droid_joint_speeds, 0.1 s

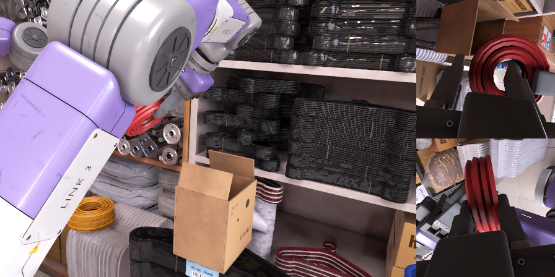R joints -2 22 9 69 21 85 8, 477 -65 1159, -1 71 -71, 1 -71 -71, 31. L joints 0 6 23 110 12 25 22, 476 -3 1121, 54 -59 -59, 2 -70 71, 52. Torso joints 124. Camera -37 -465 1264, 85 46 -25, 49 -87 6

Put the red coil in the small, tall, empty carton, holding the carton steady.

[0.00, -0.01, 0.00, 0.01, 0.00, 0.00, 0.00, 1.00, 0.08, -0.18, 0.00, 0.02, 0.16, 0.16, -0.13, 0.45, 0.000]
